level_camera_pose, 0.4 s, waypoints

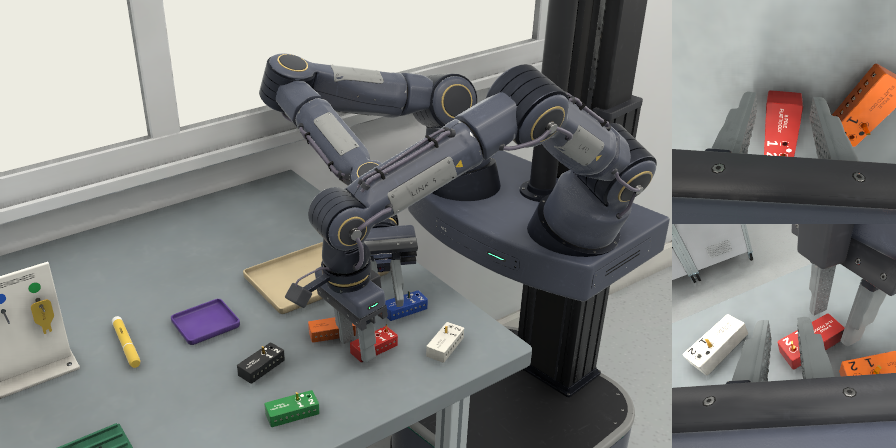R 60 716 1001, 8 38 -92, -100 1 -8, 22. L 11 757 945, 9 99 6, -57 0 82, 44. Camera 784, -1 50 86, 100 3 0
R515679500508538408400501492022 L503689486509599506443500582044

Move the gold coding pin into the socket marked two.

R522671501 L501674485
